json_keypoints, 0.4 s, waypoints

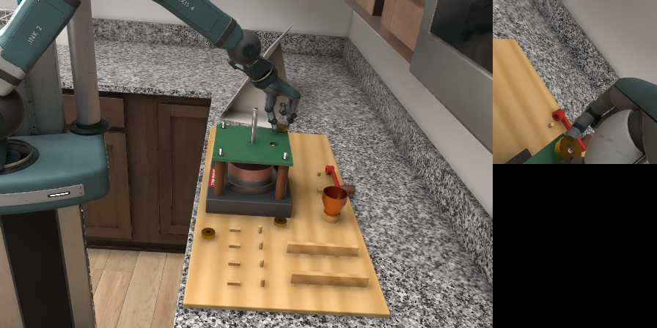R 14 627 1087, 0 4 -100, -5 100 4, 10, tips 8 29 124, 17 63 125, 6 45 63. Base. Camera 980 180 1556, -82 31 -49, 31 95 8
{"arm": {"points": [14.6, 622.3, 1206.7, 15.0, 611.8, 1086.2, 13.6, 641.9, 1087.3], "thumb": [8.2, 28.9, 123.5], "index": [16.6, 63.4, 124.8], "middle": [6.2, 44.7, 62.9]}, "base": [0.0, 0.0, 0.000]}

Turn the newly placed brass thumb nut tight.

{"arm": {"points": [25.6, 621.7, 1207.3, 19.4, 616.4, 1087.1, 20.0, 636.4, 1087.9], "thumb": [29.4, 73.0, 99.6], "index": [24.5, 24.5, 103.8], "middle": [6.2, 44.8, 62.9]}, "base": [-0.1, 0.0, 0.000]}
